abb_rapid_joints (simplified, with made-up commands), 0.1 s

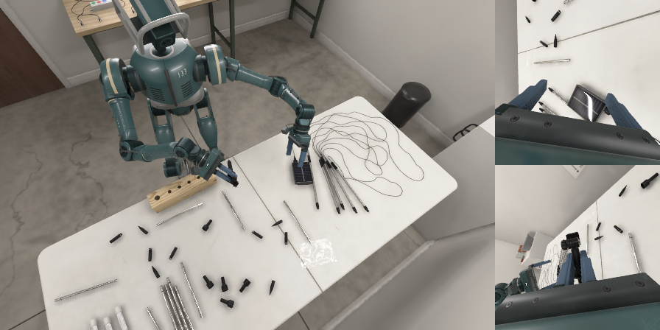R joints 62 0 -50 83 -142 54 57, 593 157 969, 60 71 -38, 38 -67 -64, 12. L joints 35 64 -11 89 79 -81 92, 530 454 888, 52 -25 -82, -84 -1 -54, 110. Torso joints 267. Base. Camera 975 74 1770, -46 17 -87, 28 96 4
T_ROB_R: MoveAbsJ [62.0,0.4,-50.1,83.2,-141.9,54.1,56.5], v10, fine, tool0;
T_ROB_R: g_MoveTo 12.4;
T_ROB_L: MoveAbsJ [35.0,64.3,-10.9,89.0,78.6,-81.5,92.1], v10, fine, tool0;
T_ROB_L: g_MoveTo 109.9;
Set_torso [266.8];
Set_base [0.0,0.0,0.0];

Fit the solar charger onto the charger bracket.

T_ROB_R: g_MoveTo 0.0;
T_ROB_L: MoveAbsJ [37.8,63.3,-12.1,85.6,75.9,-84.6,107.5], v150, fine, tool0;
Set_base [0.0,0.2,0.0];
